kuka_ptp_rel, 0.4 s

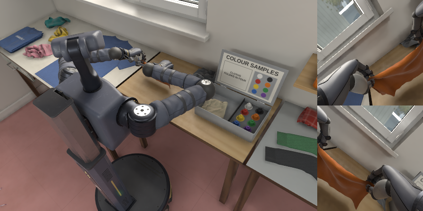R joints 80 20 -90 116 23 -94 93, 529 15 137, 33 2 -94, 94 2 33, 0, tips 16 44 122, 23 59 125, 6 56 124, -10 43 56, -22 42 51. L joints 52 63 -58 128 29 -65 62, 540 222 136, 32 -6 -94, -94 9 -33, 0, tips 17 -43 122, 23 -57 125, 6 -55 124, -10 -43 56, -22 -42 51. Torso joints 601. Base. Camera -259 -649 1006, 47 47 -75, 61 -79 -11

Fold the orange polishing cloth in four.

R: PTP_REL {A1 -0.52, A2 0.30, A3 -2.92, A4 -3.45, A5 -9.17, A6 3.94, A7 0.68}
L: PTP_REL {A1 -2.00, A2 -1.95, A3 -1.09, A4 -4.09, A5 -11.15, A6 6.72, A7 3.55}
